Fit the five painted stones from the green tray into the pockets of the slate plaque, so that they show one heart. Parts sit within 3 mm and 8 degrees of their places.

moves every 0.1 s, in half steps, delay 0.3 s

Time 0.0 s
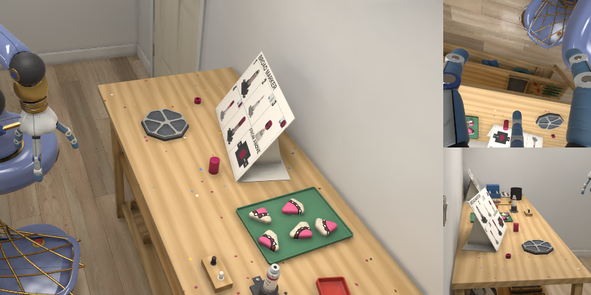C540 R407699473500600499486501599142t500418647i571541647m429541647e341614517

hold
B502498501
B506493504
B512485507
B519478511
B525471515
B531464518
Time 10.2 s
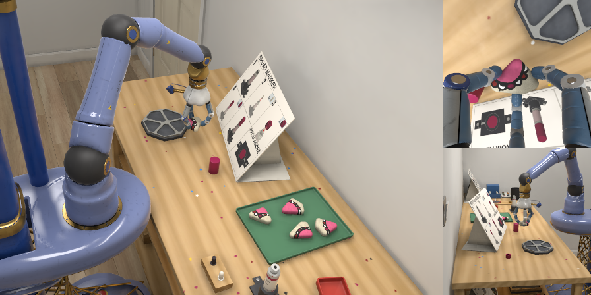C540 R499737574500600499561500579046t500466646i527516646m476513646e449635522

R480524537503502499500e488528526
R492512514503502499500
hold
R500500500
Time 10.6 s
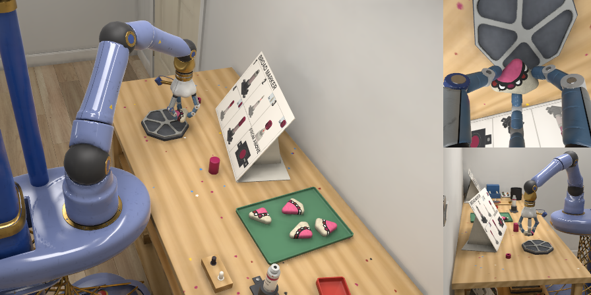C540 R489743591500600499565501576046t500466646i527516646m476513646e445646533

hold
hold
R502510501500498500500
R499520502
R499530502500498500500
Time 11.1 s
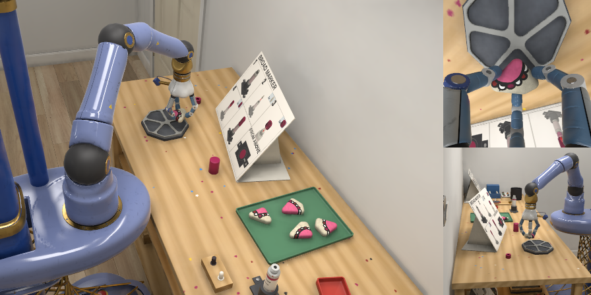C540 R487745595500600500566500575046t500466646i527516646m476513646e444647534

R500532500
R500530500
R500522500
R500514500
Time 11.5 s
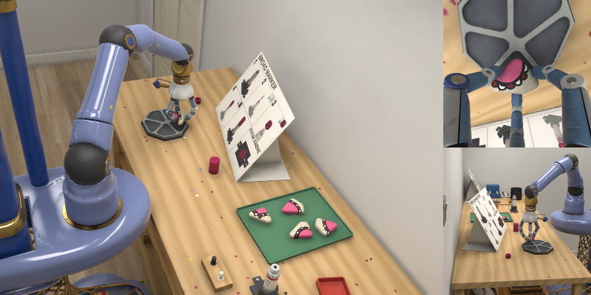C540 R487748595500600500565500576046t500466646i527516646m476513646e444649535

R501508498
hold
hold
R500498500
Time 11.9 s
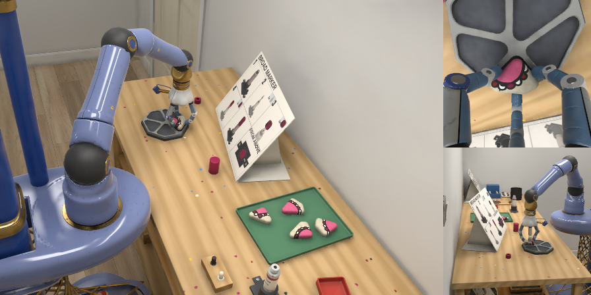C540 R487754595500600500565500576046t500466646i527516646m476513646e445651537

hold
R500500500t500508498i490496497m509495497
Rt500503499i497498499m503498499
R500502500t500499500i501500500m499500500
Rt500498500i501500500m499500500
R500496500t500498500i502501500m499501500
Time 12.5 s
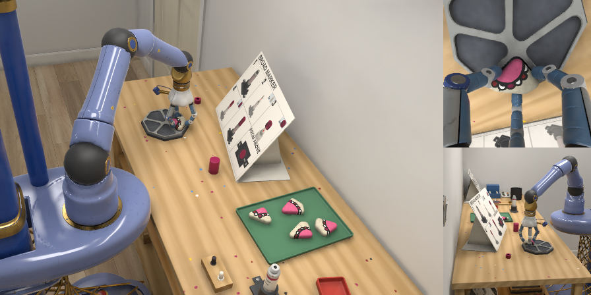C540 R487755595500600500565500576046t500466646i527517646m476513646e445651537

R500482500t500498500m499501500
R501464498t500497500i503502500m496503500
R505444491500498500500t500498500i503502500m493504500
R512432477m494504500
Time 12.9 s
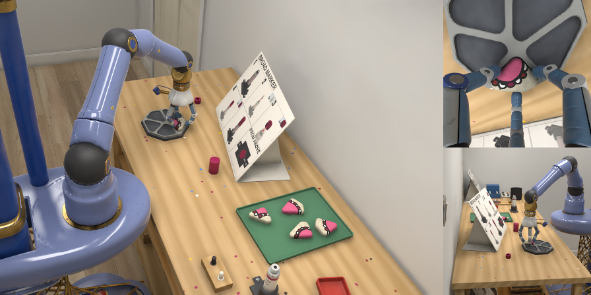C540 R487755595500600500565500576050t500464646i529517646m474514646e445651537

R530438444499494502500i502501500m496503500
R549456410499492502500
R562470390499490502500e518448446
R566480383498490499500
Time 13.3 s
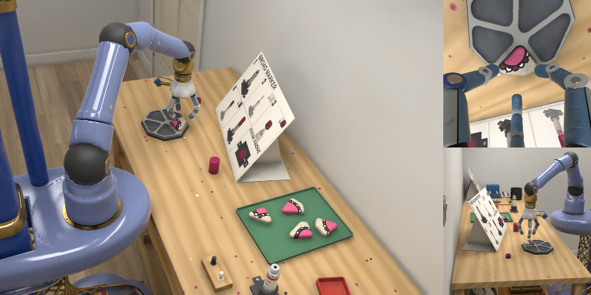C540 R489743592500600501564499577059t500462646i532519646m468518646e445646533

R566488381497490501500
R570490379497490501500
R569492381497488501500
R568494378498488499500
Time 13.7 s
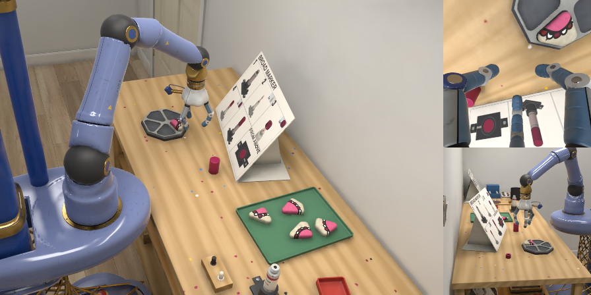C540 R501737570500600501558499581060t500462646i533519646m467519646e449635522

R567496380498488499500
R570498383497490501500e535492464
R572500384497490501500e539498471
R573502385500490500500e543502471
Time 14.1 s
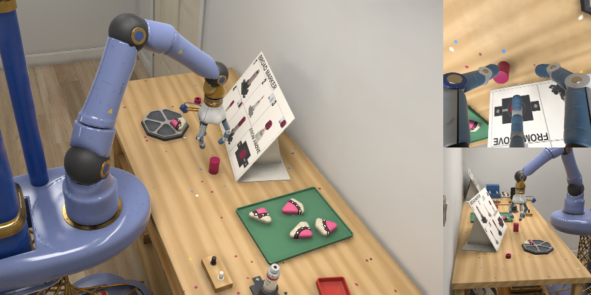C540 R516736545500600501551499586060t500462646i533519646m467519646e456628510

R578502385500488500500
R582508390498488499500
R586516396498488499500
R587526402498490499500
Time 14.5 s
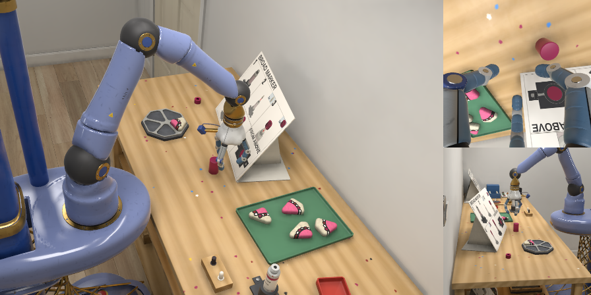C540 R531736521499600501544499590060t500462646i533519646m467519646e464627503

R583536410498490499500
R570544422498490499500
R546540445499492497500
R526530469
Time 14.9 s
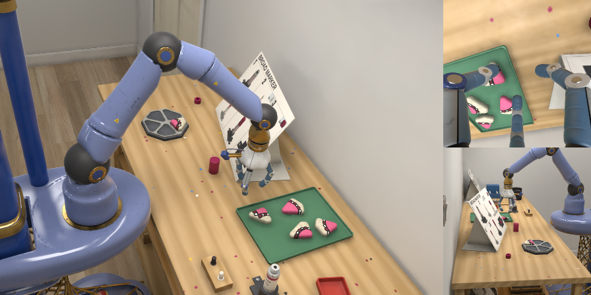C540 R549740499499600500537500593060t500462646i533519646m467519646e478632497

R510516490499498497500e512512504
R504506497
hold
hold
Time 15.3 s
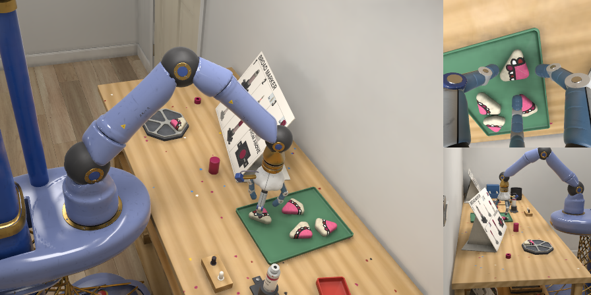C540 R558747489499600500532500595060t500462646i533519646m467519646e490639494

R498512499t500502500i498499500m502499500
R498526499502500501500t500504500i497498500m503498500
R500536500m503498500
R500536500i497498500m504498500
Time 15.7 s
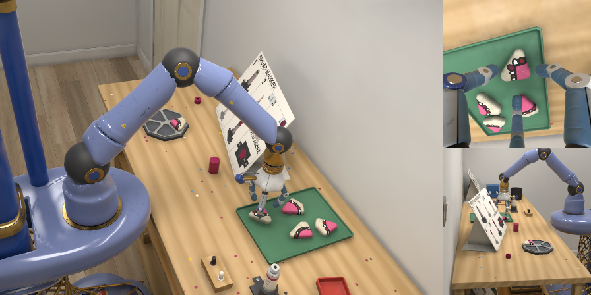C540 R558748489500600500532500595060t500462646i533519646m467519646e490639494

R498530499i499499500m501499500
R500520500t500502500i497498500m503498499
R500510500t500507499i492495498m508495498
R500504500500498500500t500501500i498499500m502499500
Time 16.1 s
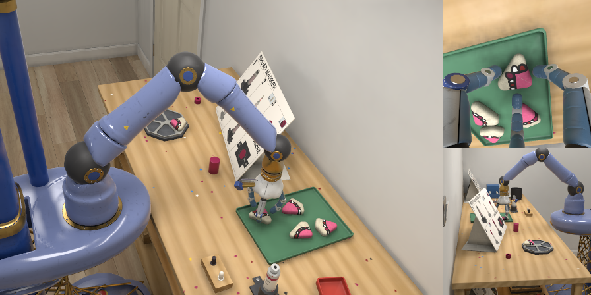C540 R558755489499600501532500595052t500466646i530517646m471517646e493642494

Rt500498501i502501501m497502501
Ri505503501m495503501
Rt500502501i499500501m501500501
R498500499t500505500i496498500m504498500
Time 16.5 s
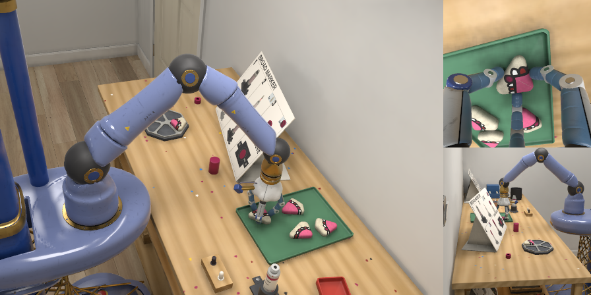C540 R558757489499600501531500595044t500469646i526515646m475515646e494644494

R498502499t500506500i496498500
Rt500506500i496497500m504497500
R500502500t500501500i499499500m501499500
Rt500505498i494496498m507496498
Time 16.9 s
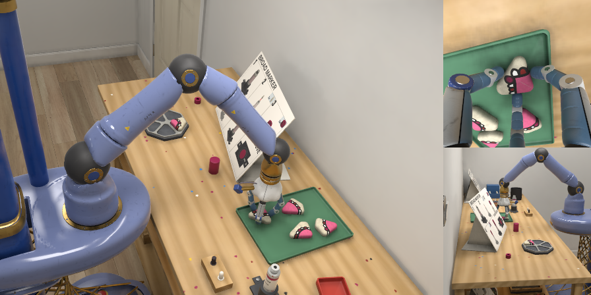C540 R557757489499600501531500595044t500470647i526515647m474515647e494644494

Rt500509496i488493495m512493495
Rt500512495i486492494m515491494
hold
R500498500
R500486500m513492494
R497468501
R491444504500502500500
R479428514500504500500
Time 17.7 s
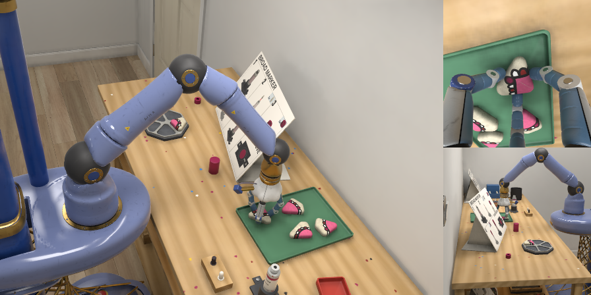C540 R557757489499600501531500595040t500472646i524514646m476515646e494644494

R447434531500510500500
R414450549500514500500e420446518
R395468564500518500500
R389482570500520500500
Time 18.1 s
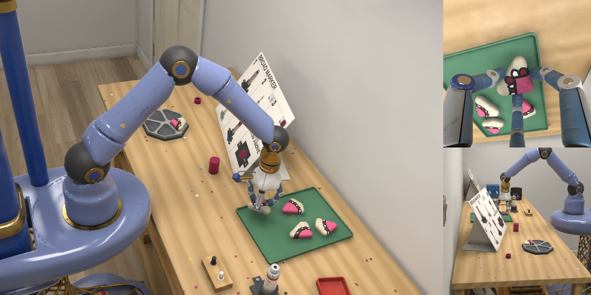C540 R554746491500600501533499594040t500472646i524514646m476515646e489638494

R393492576499520502500
R397494585501522503500
R402496593501522503500
R406498597501520503500
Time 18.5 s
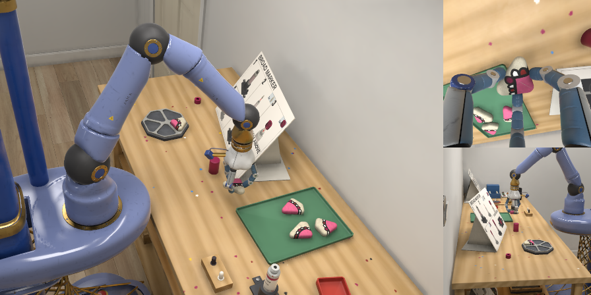C540 R533740504501600500545499589040t500472646i524514646m476515646e471627496

R409500601499520502500
R415502602499520502500e452502531
R418502606502520501500e452508538
R421502608502522501500e457512538
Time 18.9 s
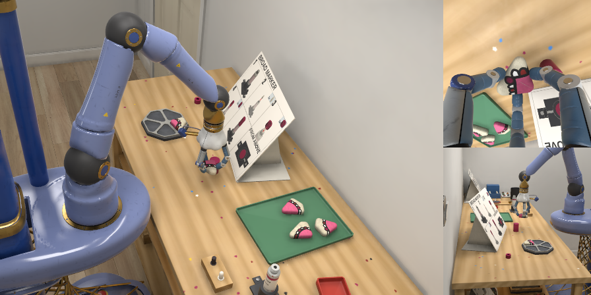C540 R513739523500600500558500582040t500472646i524514646m476515646e457622499

R420504609502522501500e459516542
R422504610502520501500
R422506610502520501500
R425506609500520500500
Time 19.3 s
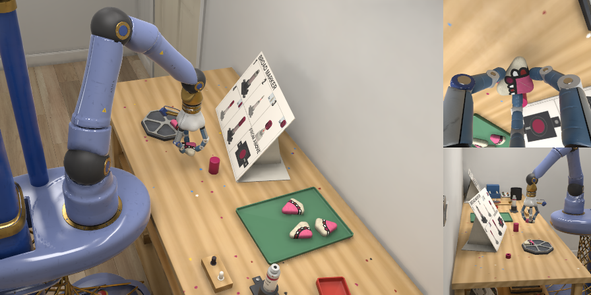C540 R496740545500600500570500572040t500472646i524514646m476515646e447624506

R425508609500520500500
R424512607503520499500
R428514600503520499500
R436516588503518499500e464544546
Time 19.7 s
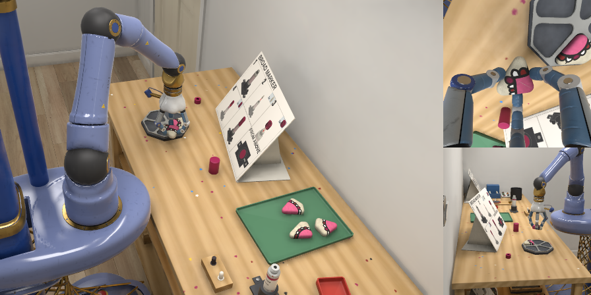C540 R479741568500600499580500561040t500472646i524514646m476515646e439629516

R454516564502514501500e472536535
R472514539502508501500
R489506517
Rm512491495
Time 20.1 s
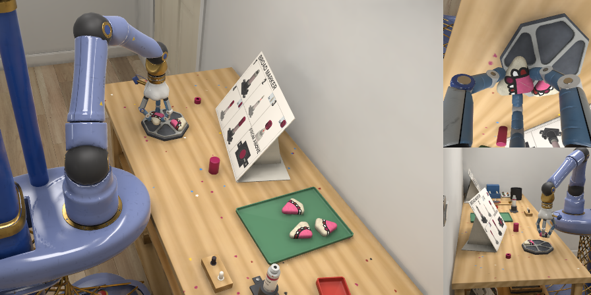C540 R465745587501600499587500549040t500472646i524514646m476515646e431638526

hold
R503500499502500501500
hold
hold
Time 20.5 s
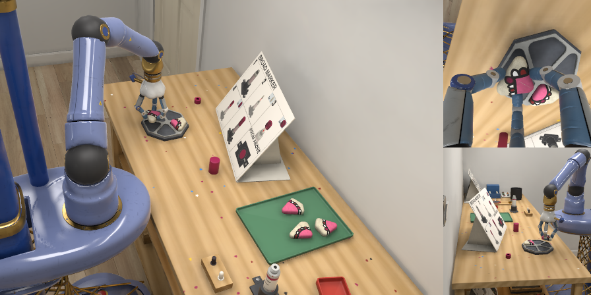C540 R462746591500600499588500547040t500472646i524514646m476515646e428641529

R501508498
R501518498
R501528498
R501530498
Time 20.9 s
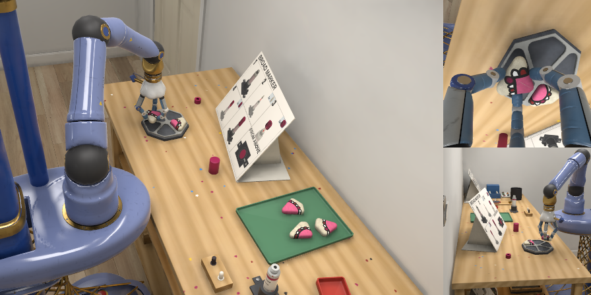C540 R462746591500600500588500547040t500472646i524514646m476514646e429641529

R501526498
R500520500
R500512500
R500508500
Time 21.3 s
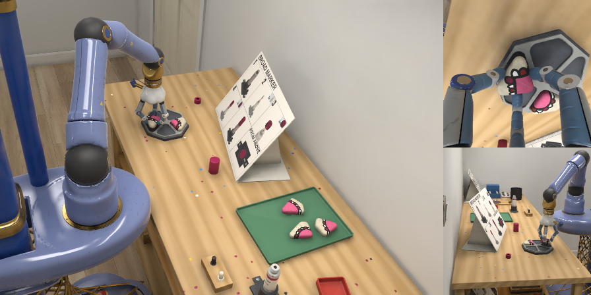C540 R462752590500600500588500547040t500472646i524514646m476514646e429643531

hold
hold
hold
R500500500500502500500t500505499i493496498m507495498
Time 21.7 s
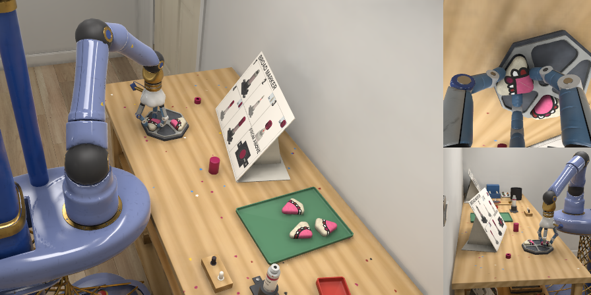C540 R462755590500600500588500547040t500472646i524514646m476514646e429644532

R500502500t500501500i499500500m501500500
Rt500499500i501500500m499500500
R499498497t500499500i502501500m499501500
R501484498t500498499i502501500m498501500
R501468498t500498500i503502500m497502500
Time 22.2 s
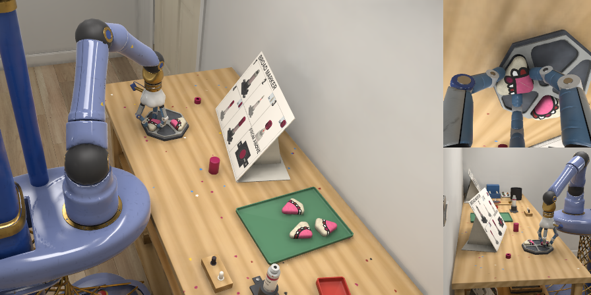C540 R462755590500600500589500546041t500471647i524515646m475515646e429645532

R503446495t500492500i507504500m493504500
R510434485t500487500i512506500m488507500
R533440456t500483500i515508500m485508500
R555458427t500485500i513507500m487507500e520456454
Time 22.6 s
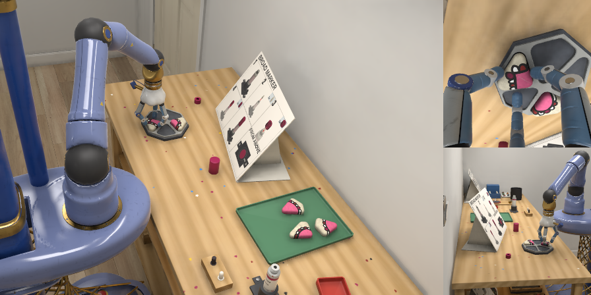C540 R462752590500600500589500546046t500469646i527516646m473516646e429643531

R570472408t500491500e527458451
R575480399499500502500e533462452
R579486395e536464454
R582490394e537470456
